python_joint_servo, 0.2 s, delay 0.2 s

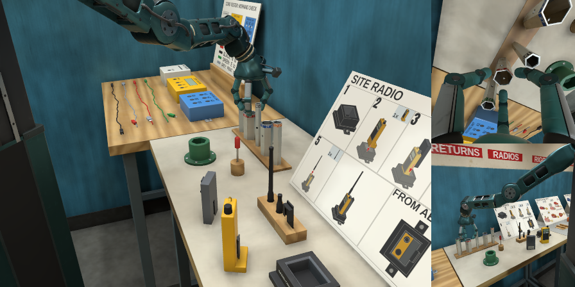R joints -75 50 36 -27 -55 -136, 277 568 107, 0 0 -100, -77 -64 0, 49, tips 0 -33 152, 28 16 152, -28 16 152. Torso joints 811. Base. Camera 590 -451 482, -36 84 -42, 93 37 -5
arm.servo_j([-1.305, 0.868, 0.632, -0.467, -0.954, -2.370])
arm.gripper.move(0.049)
arm.move_thumb(0.000, -0.033, 0.152)
arm.move_index(0.028, 0.016, 0.152)
arm.move_middle(-0.028, 0.016, 0.152)
torso.move(0.811)
base.move(0.000, 0.000, 0.000)

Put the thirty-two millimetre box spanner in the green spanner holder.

arm.servo_j([-1.306, 0.875, 0.598, -0.477, -0.930, -2.352])
arm.gripper.move(0.047)
arm.move_thumb(0.000, -0.031, 0.152)
arm.move_index(0.026, 0.015, 0.152)
arm.move_middle(-0.026, 0.015, 0.152)
base.move(0.000, 0.000, 0.001)
